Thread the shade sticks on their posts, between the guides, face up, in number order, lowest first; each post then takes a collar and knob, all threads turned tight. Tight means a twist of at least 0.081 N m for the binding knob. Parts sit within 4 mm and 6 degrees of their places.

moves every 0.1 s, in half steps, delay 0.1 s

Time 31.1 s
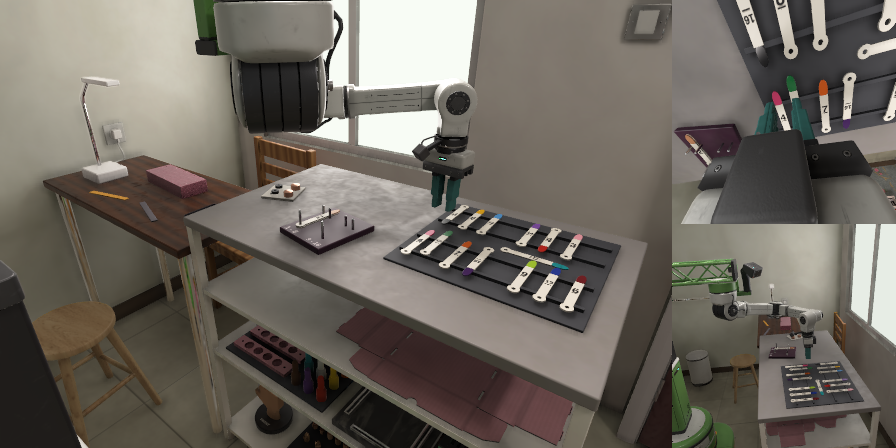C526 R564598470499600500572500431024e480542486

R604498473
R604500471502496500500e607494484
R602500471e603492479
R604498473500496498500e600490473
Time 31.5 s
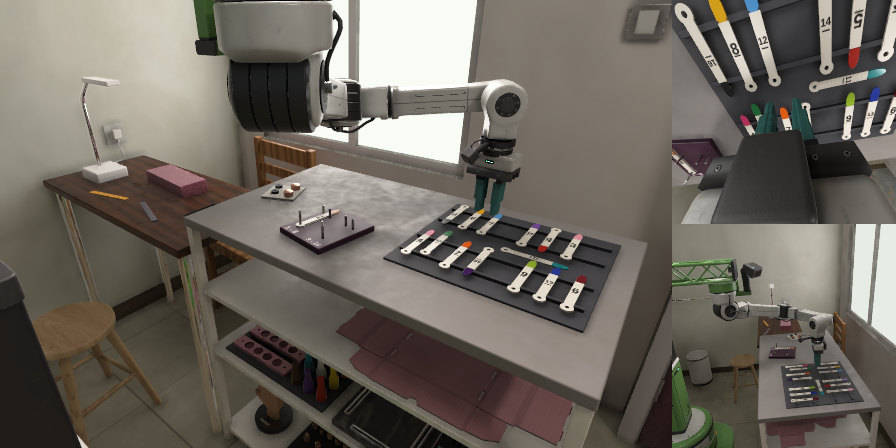C526 R586598464499600500574501433024e503542484

R604498473500496498500e598490467
R604500473500496498500e599486461
R602502473
R602508473502496498500
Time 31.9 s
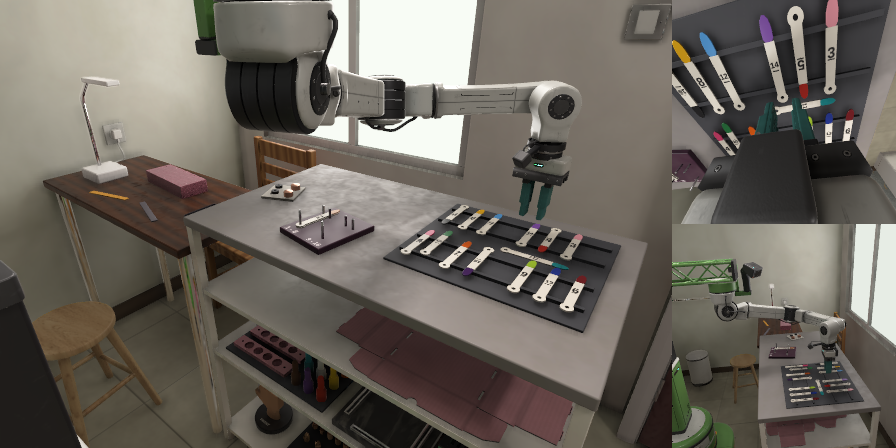C526 R608598458500600499576500435024e525539476

R596518475
R573534481500498500500
R545544489500498500500
R522542496
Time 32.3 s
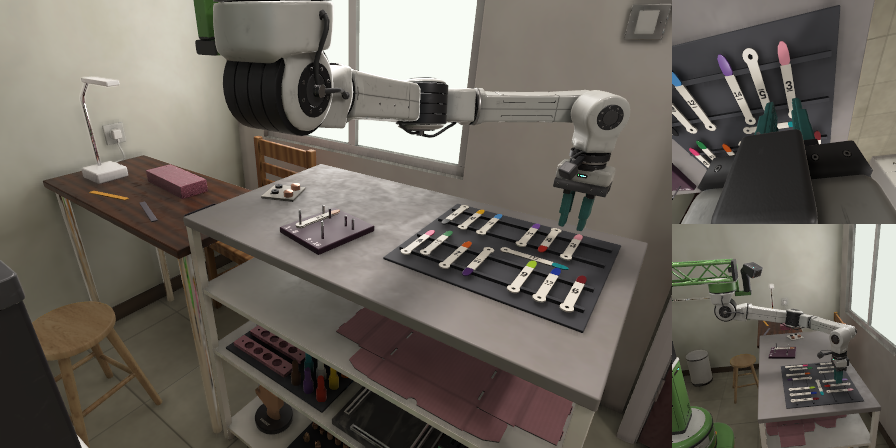C526 R626603453499600500577500437024e543539464

R508530499
R502518502
R500510500
R498504500
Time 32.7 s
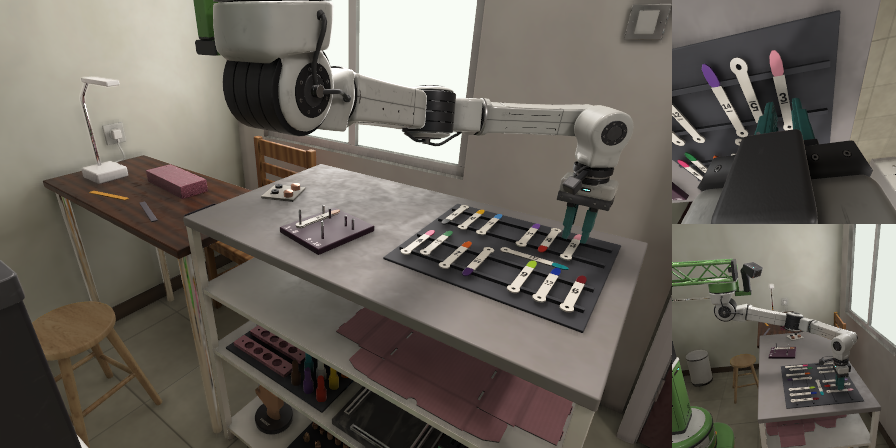C526 R628609453500600500578500437024e546543460

hold
R500500502
hold
hold
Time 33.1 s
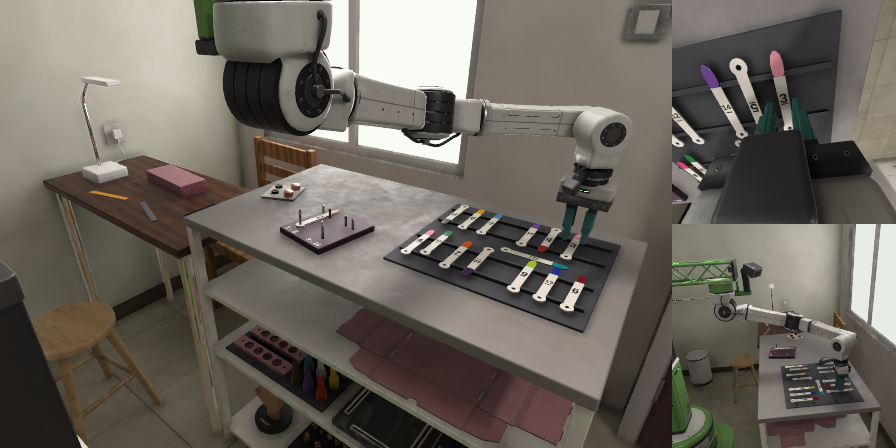C526 R628609453500600500578500437024e546543460

hold
R500512500
R500522500
R500524498
R500516500
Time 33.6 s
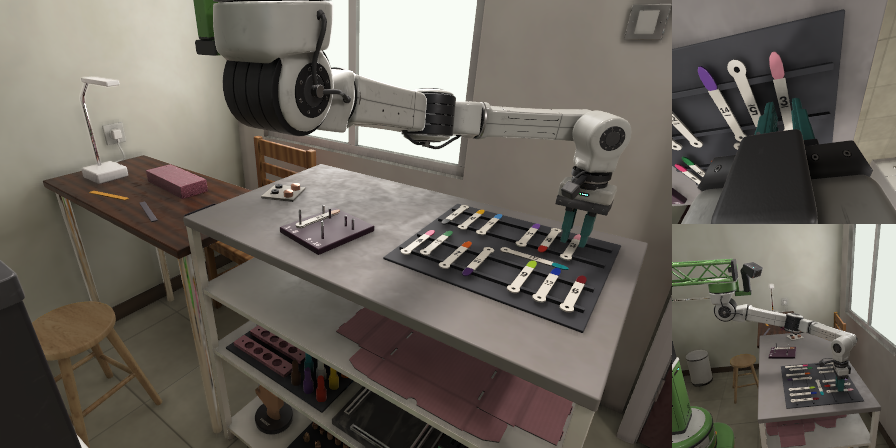C526 R628612453500600500578500437024e546544460

R500508500
hold
hold
R500500500500500500487
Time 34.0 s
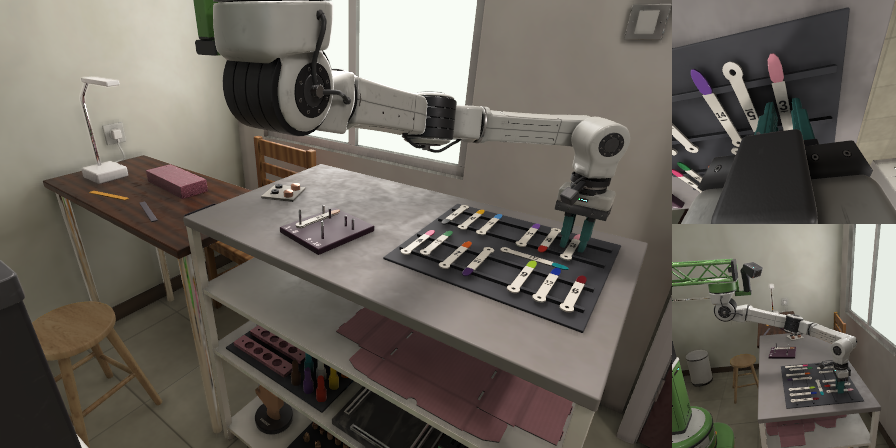C526 R628614453500600500578500437024e546545459

hold
hold
hold
hold
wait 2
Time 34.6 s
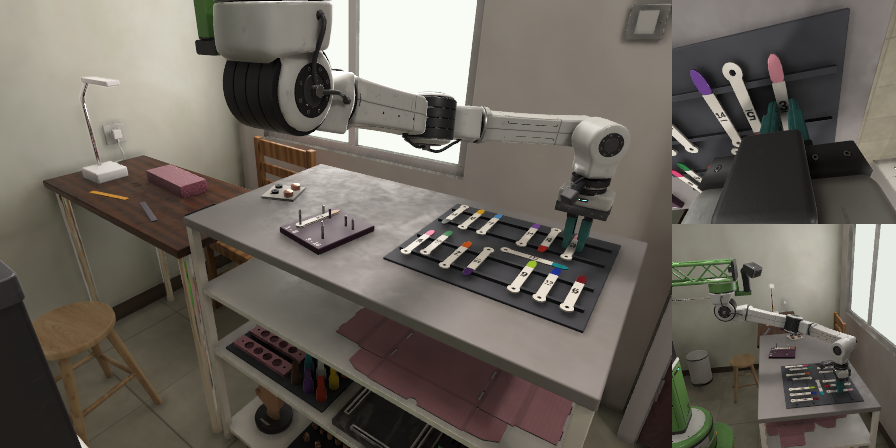C526 R628614453500600500578500437015e546545459

hold
R498490500500500500494
R498476500500500500504e497482508
R492456503
R482438503
R459434511500502500500
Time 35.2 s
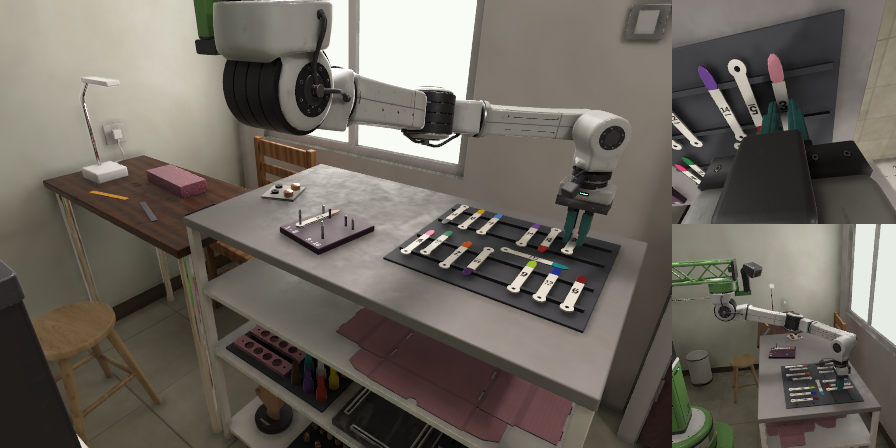C526 R627609453500600500578500437015e546542461

R429444519
R406464525500504500500e412492564
R394484528e402498561
R390496528498504502500
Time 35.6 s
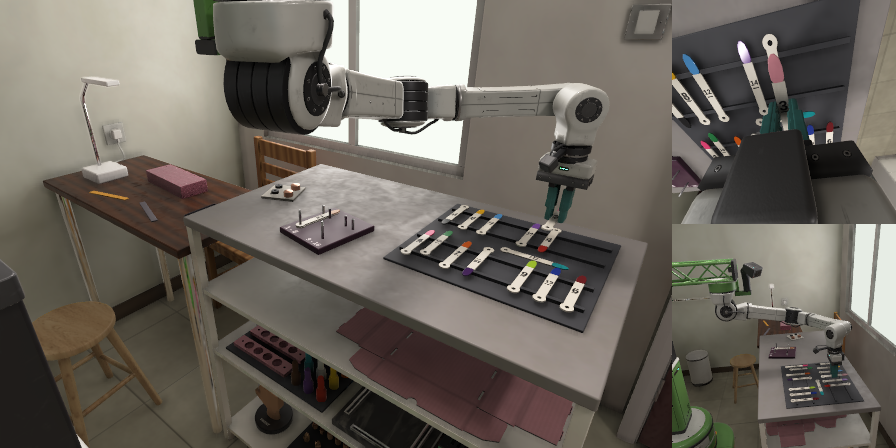C526 R614598457501600501576500436015e533539472

R390500528498504502500
R390502528498504502500
R388502530500504502500e392506530
R388500530500504500500e389500524
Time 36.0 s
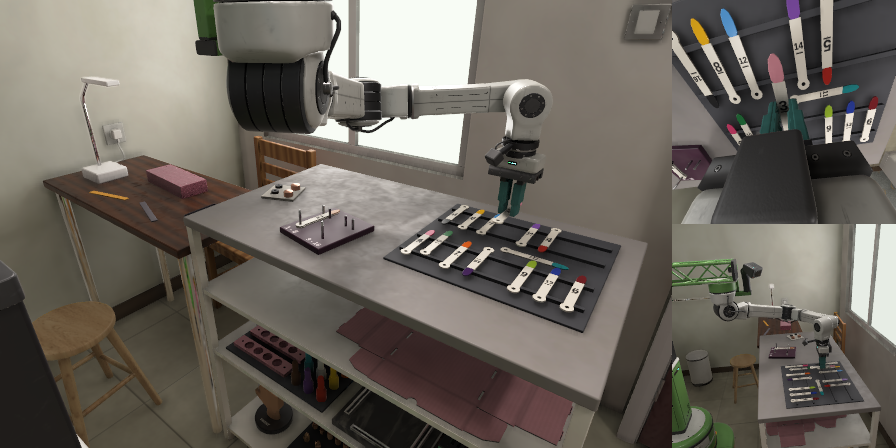C526 R591597463500600500575500433015e511542482

R390500530500504500500
R390500528498504502500
R390500528498504502500
R390500528500504502500e387500494
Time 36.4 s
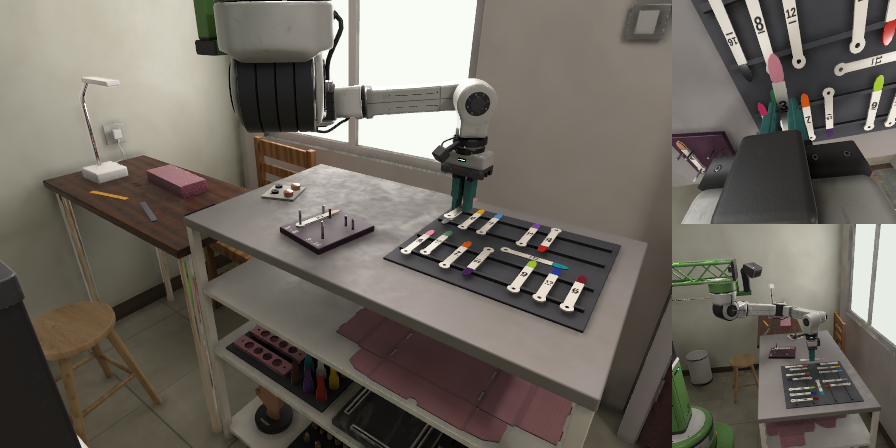C526 R568597469501600500573500431015e487542486

R390502530500504502500e387494488
R392500530500504500500e386492480
R392500530500504500500e386494472
R392500528500504502500e389494466
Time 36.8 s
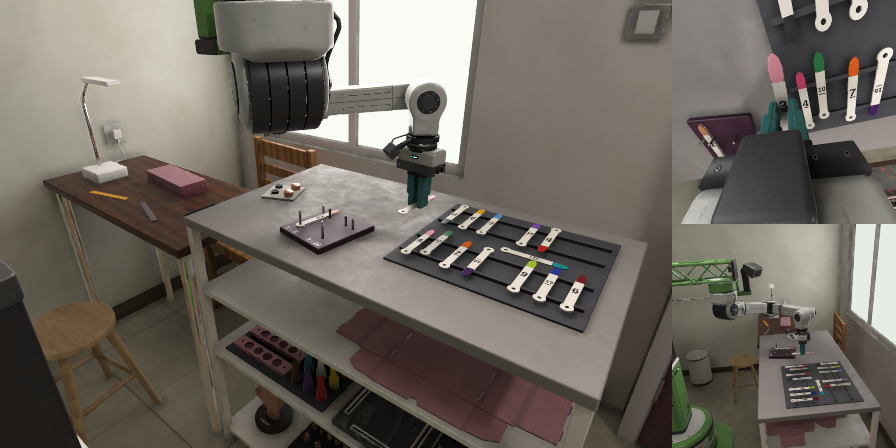C526 R545597476500600500571500429015e462542483

R392500528498504502500e395492459
R390498528498504502500e398488453
R390498528500504500500e400486445
R392500530500504500500
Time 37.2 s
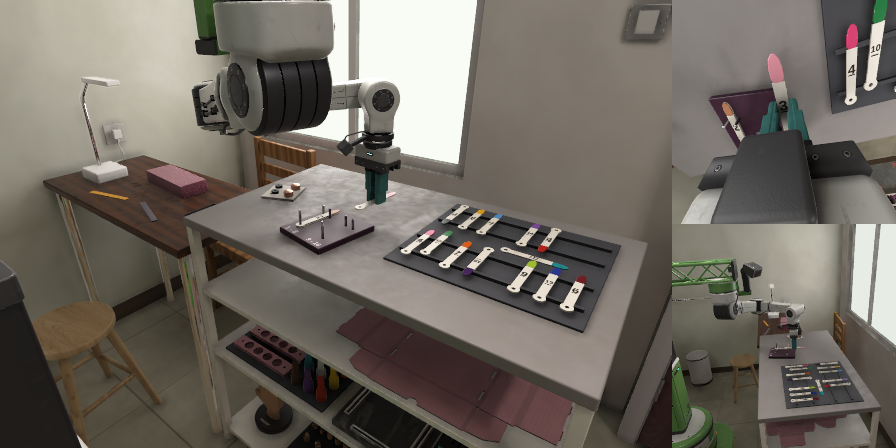C526 R522597482500600500568500427015e439540475

R392500530500504500500
R402502527500504502500
R417504520
R441510514500502502500
